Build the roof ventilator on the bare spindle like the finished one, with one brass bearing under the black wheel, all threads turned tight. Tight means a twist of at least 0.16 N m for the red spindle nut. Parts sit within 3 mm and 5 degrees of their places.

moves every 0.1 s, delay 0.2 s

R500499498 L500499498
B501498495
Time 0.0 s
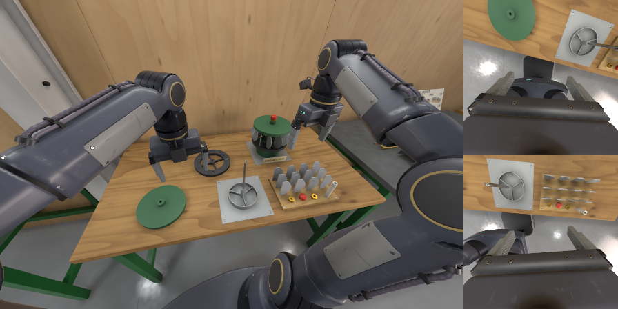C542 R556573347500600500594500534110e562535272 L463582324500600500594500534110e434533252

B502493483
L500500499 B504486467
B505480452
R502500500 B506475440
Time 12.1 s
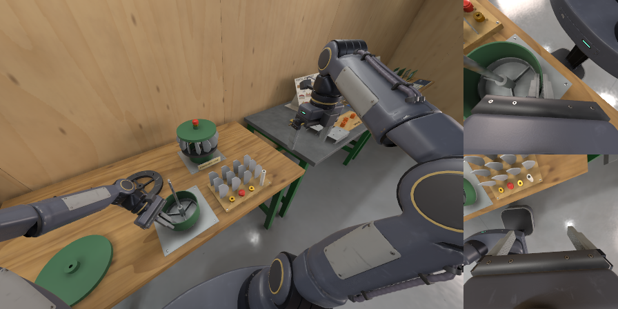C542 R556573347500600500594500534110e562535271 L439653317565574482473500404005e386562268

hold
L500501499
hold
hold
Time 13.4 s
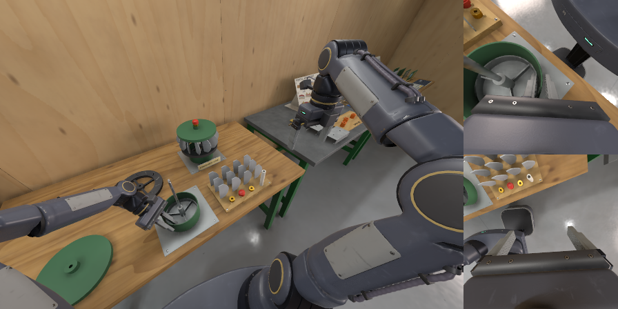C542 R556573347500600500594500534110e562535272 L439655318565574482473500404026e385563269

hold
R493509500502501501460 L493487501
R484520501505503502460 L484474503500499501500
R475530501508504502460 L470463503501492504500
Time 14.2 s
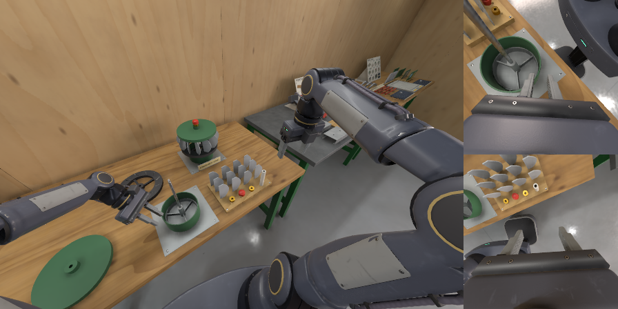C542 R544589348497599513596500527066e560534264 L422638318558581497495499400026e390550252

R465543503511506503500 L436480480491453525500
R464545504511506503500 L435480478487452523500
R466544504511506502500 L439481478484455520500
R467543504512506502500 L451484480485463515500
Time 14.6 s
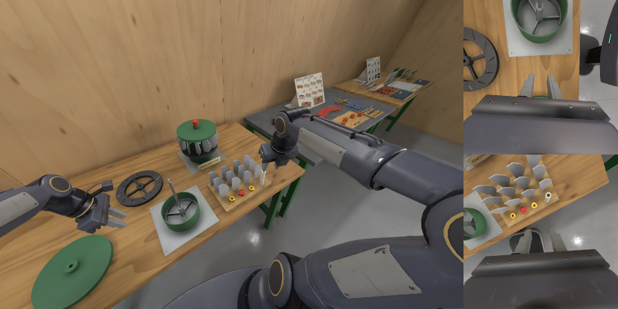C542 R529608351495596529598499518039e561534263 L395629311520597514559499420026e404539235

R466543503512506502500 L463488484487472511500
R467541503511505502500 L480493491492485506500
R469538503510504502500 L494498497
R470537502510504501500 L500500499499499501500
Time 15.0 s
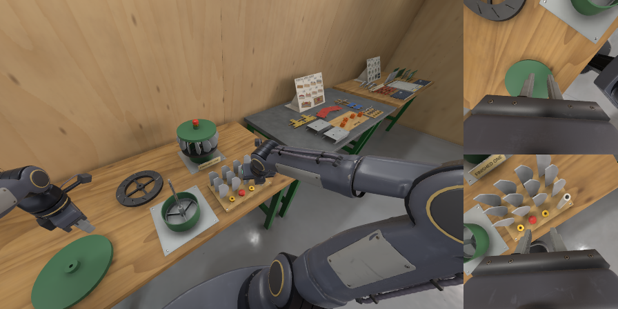C542 R516626352497590544600499509039e563535275 L379624304501600501587500450026e405538235

R470536502510505501500
R471536503510506501500e484524572
R471538503510505501500
R478533502508504501500 L501499499
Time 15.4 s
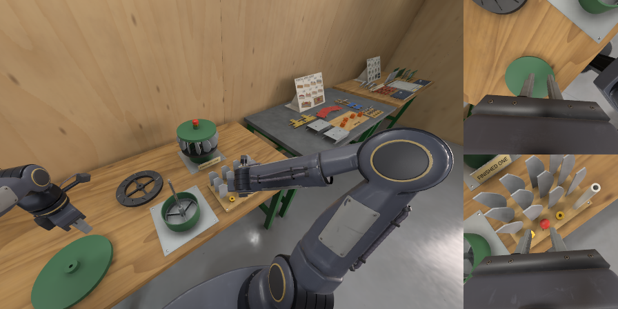C542 R503641354500583555600499502039e560542302 L379624304500600500587500451026e405538235

R488525500505502501500
R496514499
hold
hold
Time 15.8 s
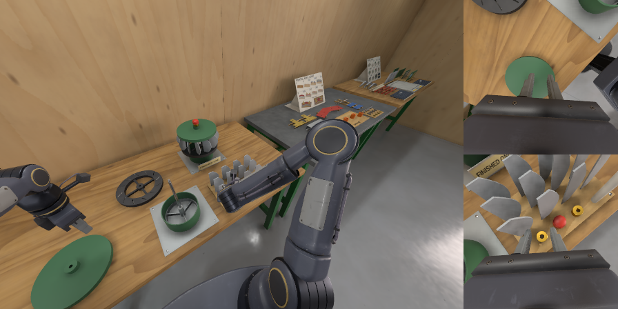C542 R497652354501579561600499499039e552551319 L379624304500600500587500451026e405538235

hold
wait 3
R502499499
hold
hold
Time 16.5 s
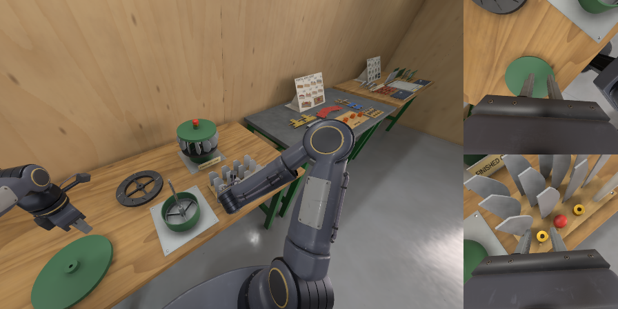C542 R497652354501579561600500499039e552551319 L379624304500600500587500451026e405538235

hold
R501507501
R502515502
R502519501
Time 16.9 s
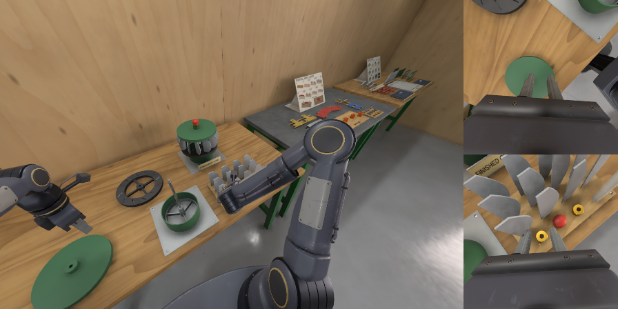C542 R497652354501579561600500499039e552551320 L379624304500600500587500451026e405538235

R501516500
R501509499
R501503499
hold
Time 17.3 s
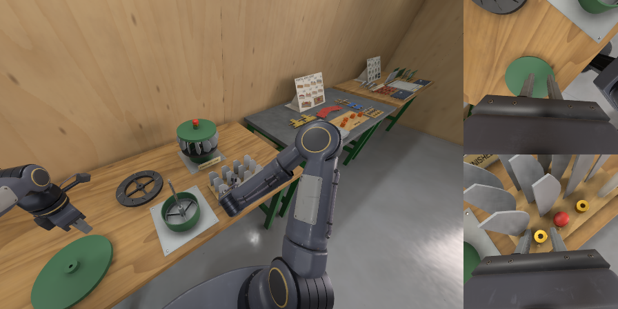C542 R498660355501579561600499499039e550556325 L379624304500600500587500451026e405538235

R500499499500500500462
hold
hold
hold
hold
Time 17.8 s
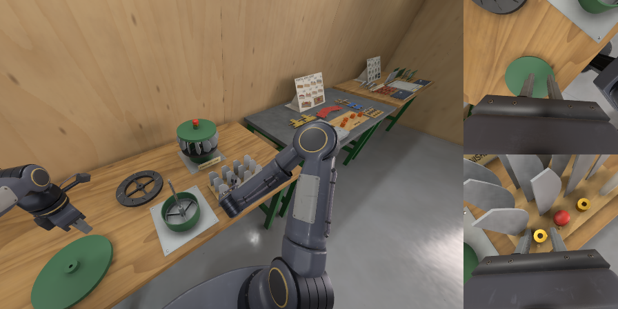C542 R498660355501579561600499499037e550556326 L379624304500600500587500451026e405538235

hold
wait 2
R500485499
R499469498
R496451496
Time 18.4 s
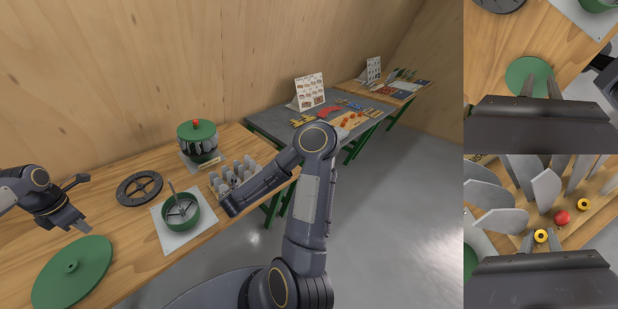C542 R498660355501579561600499499027e550555324 L379624304500600500587500451026e405538235

R491442494
R482438490
R474439485e503484471
R468446481
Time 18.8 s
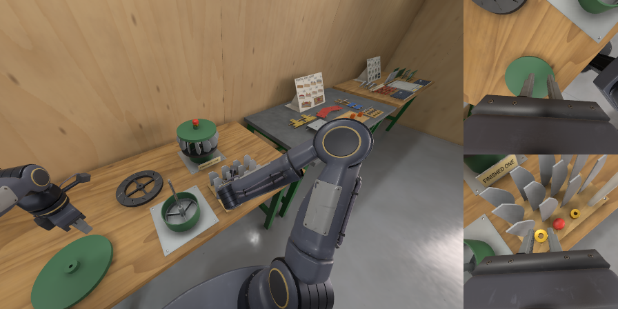C542 R495639353501579561600500499027e555543306 L379624304500600500587500451026e405538235

R462449478501501500500
R457455477
R452457478500500500500
R448462482
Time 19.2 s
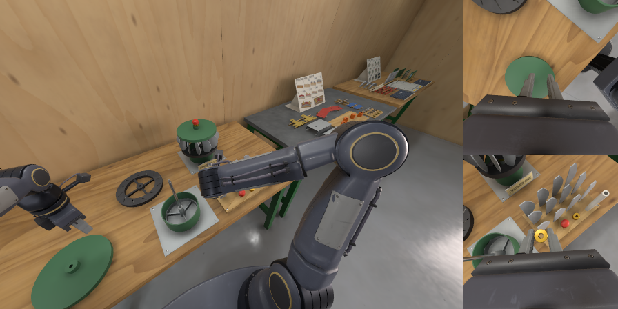C542 R480617345501579562600500498027e550540303 L379624304500600500587500451026e405538235

R444467486e452509521
R440473491e444513520
R442479496e444514514
R456491499e456512508
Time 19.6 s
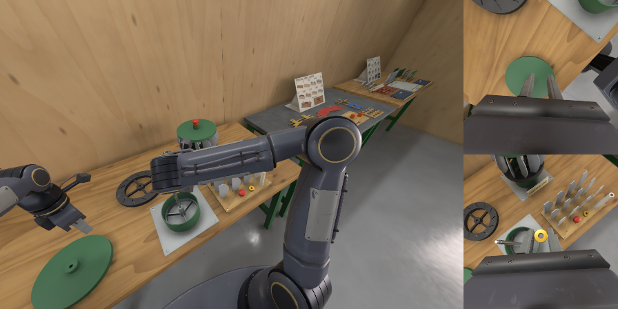C542 R458602338501579561600499498027e531543311 L379624304500600500587500451026e405538235

R471501499
R487504500
hold
hold
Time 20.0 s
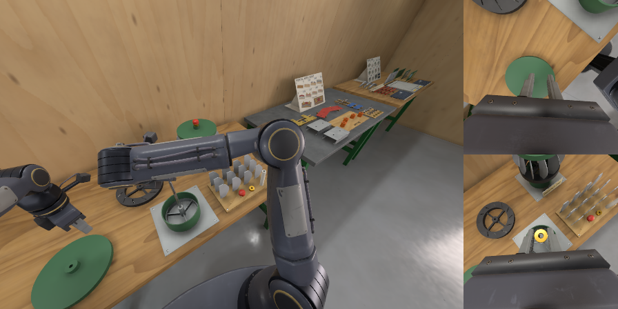C542 R441599338502579561600499498027e518547314 L379624304500600500587500451026e406538235

hold
R502500499
R503502500
R504503500
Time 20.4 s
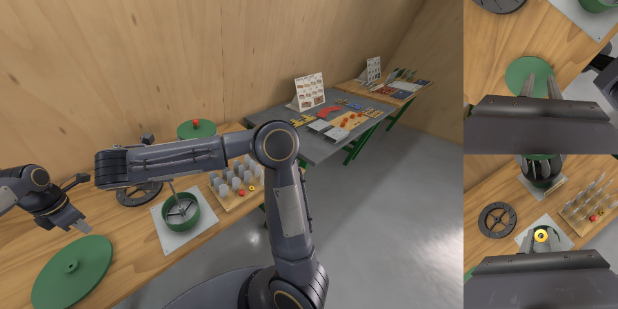C542 R441599338501579562600499499027e518547314 L379624304500600500587500451026e405538235

R503504500
R502505500
R501506500
R501505499
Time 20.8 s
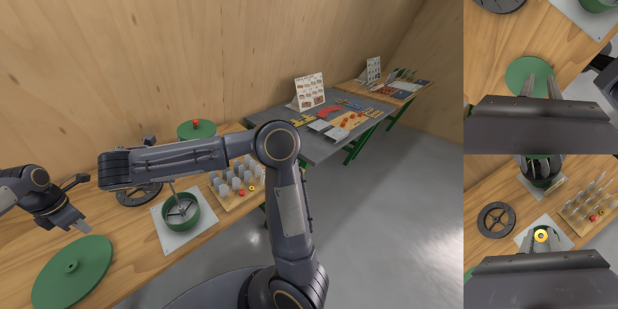C542 R442601338501579562600500499027e518547314 L379624304500600500587500451026e405538235

R502505499
R502505499
R502505499
R501505499
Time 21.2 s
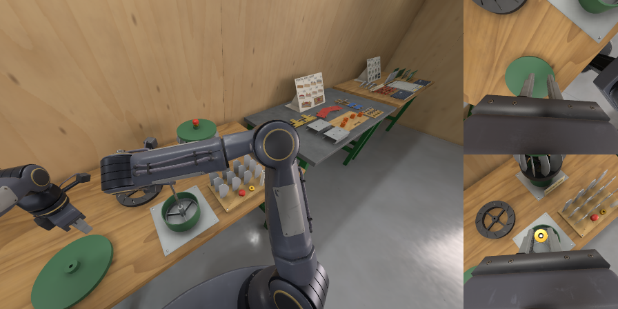C542 R442603338501579562600499499027e518548314 L379624304500600500587500451026e405538235

R501504499
hold
hold
hold
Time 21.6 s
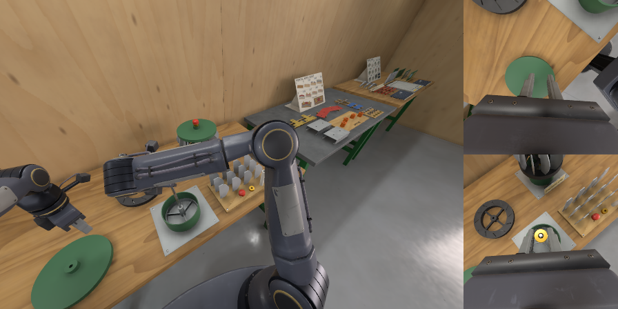C542 R442606338501579562600500499027e518548315 L379624304500600500587500451026e405538235

R501512499
R501526499
R502537500e492510511
R502539500e491512512
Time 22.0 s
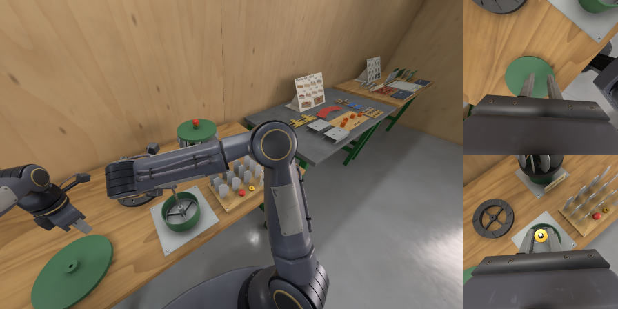C542 R442611338501579562600499499027e516549316 L379624304500600500587500451026e405538235

R501542499e489513512
R501542499e488514510
R501541499e487514510
R501540499e487515509
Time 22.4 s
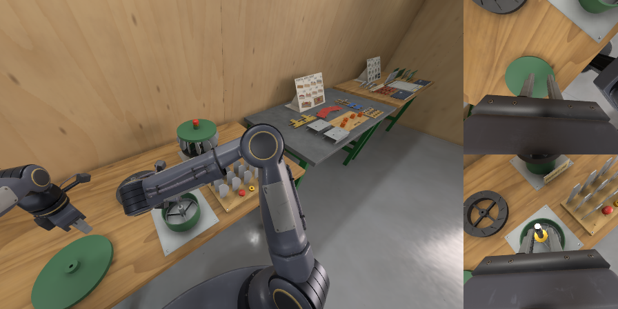C542 R442628338501579562600499498027e512554320 L379624304500600500587500451026e405538235

R502535499e488514508
R502529499
R501521499
R501514499
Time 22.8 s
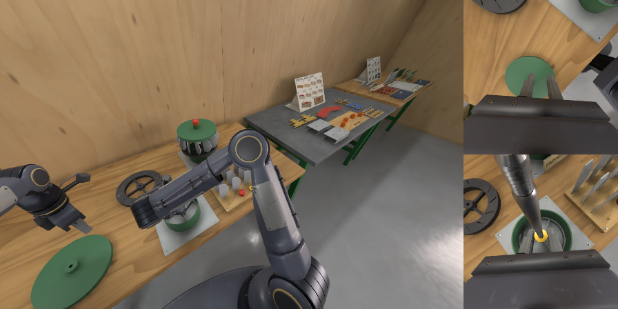C542 R442643338501579562600500499027e507560323 L379624304500600500587500451026e406538235

R501507499
hold
hold
R501500499500500500512
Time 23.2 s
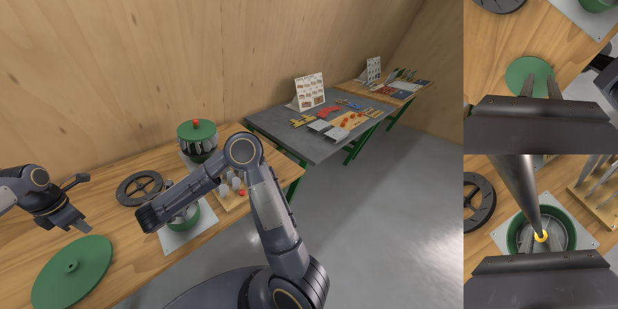C542 R442647338501579562600499498027e505561324 L379624304500600500587500451026e405538235

hold
hold
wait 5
R501494486
R504488475499500501500
